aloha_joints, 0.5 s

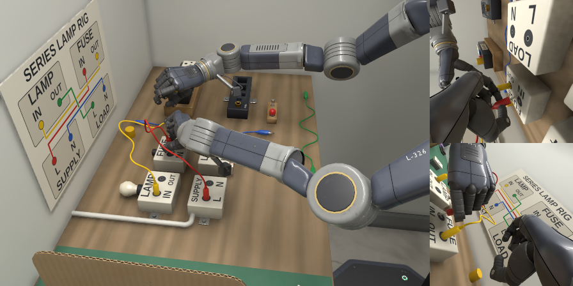R joints 29 49 -40 41 112 -44 -116, 735 -195 117, 69 25 -68, 33 73 60, 15, tips 17 26 106, 17 68 108, 6 44 74, -10 40 67, -21 39 60. L joints -2 57 -59 36 91 -27 -117, 701 -95 72, 77 -15 -62, 19 98 0, 0, tips 19 -37 105, 19 -59 107, 6 -45 63, -10 -43 56, -22 -42 51. Torso joints 588. Base. Camera 467 650 698, 11 -77 -63, -99 -13 -1
[-0.032, 0.993, -1.032, 0.631, 1.592, -0.476, -2.037, 0.00, 0.019, -0.037, 0.105, 0.019, -0.059, 0.107, 0.006, -0.045, 0.063, -0.010, -0.043, 0.056, -0.022, -0.042, 0.051, 0.507, 0.848, -0.690, 0.708, 1.952, -0.772, -2.018, 0.16, 0.017, 0.026, 0.106, 0.017, 0.068, 0.108, 0.006, 0.044, 0.074, -0.010, 0.040, 0.067, -0.021, 0.039, 0.060, 0.588, 0.000, 0.000, 0.000]

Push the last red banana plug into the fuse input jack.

[-0.073, 1.019, -0.977, 0.547, 1.646, -0.496, -2.128, 0.00, 0.023, -0.059, 0.090, 0.022, -0.039, 0.094, 0.006, -0.045, 0.063, -0.010, -0.043, 0.056, -0.021, -0.042, 0.050, 0.508, 0.846, -0.691, 0.710, 1.952, -0.772, -2.017, 0.16, 0.017, 0.026, 0.106, 0.017, 0.068, 0.108, 0.006, 0.044, 0.075, -0.010, 0.040, 0.066, -0.021, 0.039, 0.060, 0.588, 0.000, 0.000, 0.000]
